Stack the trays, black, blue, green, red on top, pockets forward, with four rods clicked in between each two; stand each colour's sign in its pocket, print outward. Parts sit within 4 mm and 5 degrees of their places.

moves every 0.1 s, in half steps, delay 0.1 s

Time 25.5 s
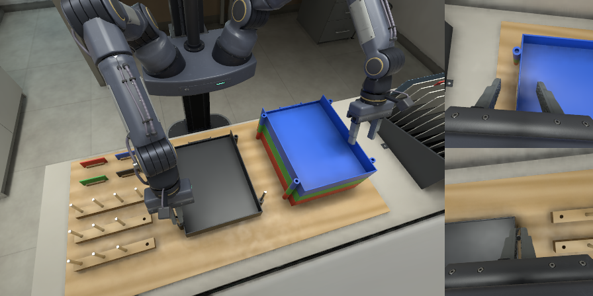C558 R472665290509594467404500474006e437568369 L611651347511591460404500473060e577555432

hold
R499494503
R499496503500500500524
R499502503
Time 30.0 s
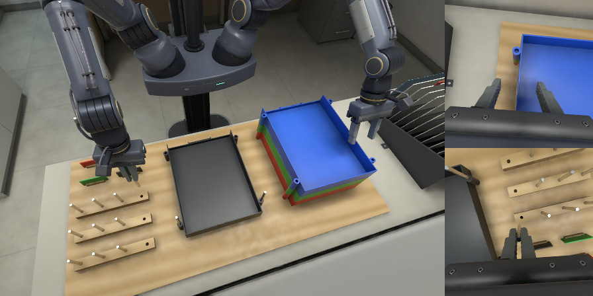C558 R441653318502598482401500487006e418550387 L611650347511591460404500473060e577555432

R540490591502490499500
R543500596500488500500
R539508589500488500500
R536516581500490500500
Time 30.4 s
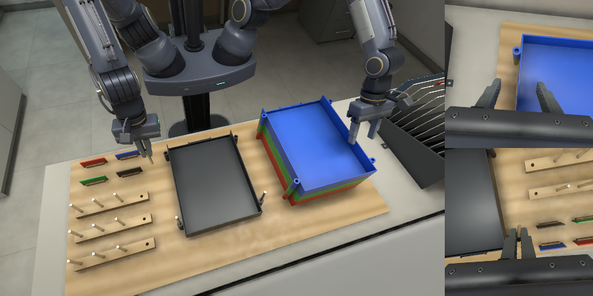C558 R450652339504598482402500478006e418542399 L611650347511591460404500473060e577555432

R530522569502494499500
R520528549502496499500
R510528530
R504524514500498500500
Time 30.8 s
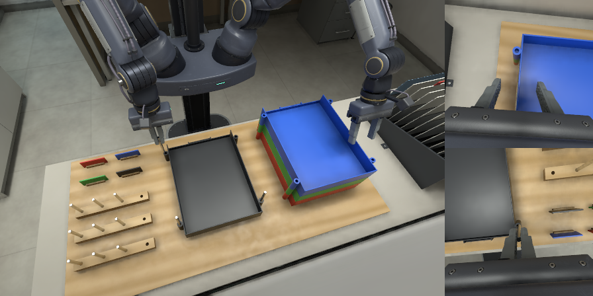C558 R455658350505598483403501474006e420541400 L611650347511591460404500473060e577555432

R501514504
hold
hold
hold
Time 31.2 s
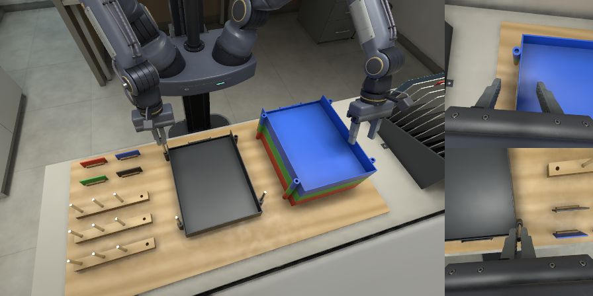C558 R455660350505598483403500474006e421542399 L611650347511591460404500473060e577555432

R498502501
R498508501 L498498501
R498514501
R498516501
R498518501
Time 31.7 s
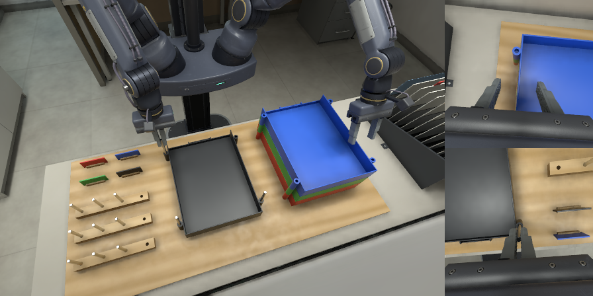C558 R455663350505598483403500474006e422542397 L611650347511591460404500473060e577555432

R498520501
R498518501
R499516503
R499516503
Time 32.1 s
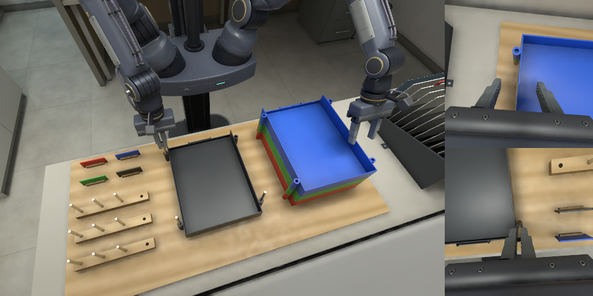C558 R455665350505598483403500474006e424543395 L611650347511591459404500473060e577555432

R498512501
R497502502
R498490504
R499488503
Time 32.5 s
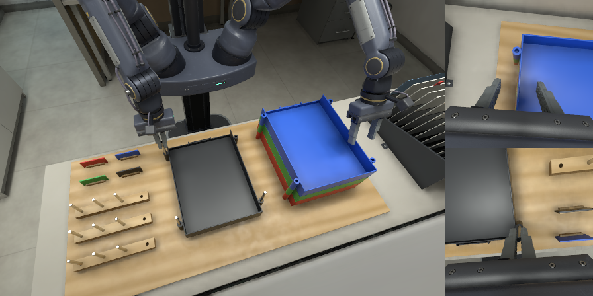C558 R455665350505598483403500474006e423543396 L611651347511591460404500473060e577556432

R499490503
R498494501500500500500
hold
hold
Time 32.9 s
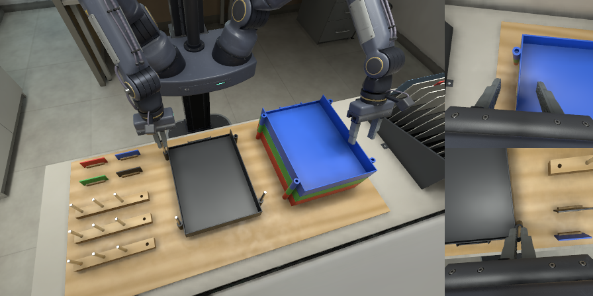C558 R455664350504599484403500474006e423543396 L611650347511591460404500473060e577555432

R499502503499500498524
R499508503
hold
R501500502500500500500
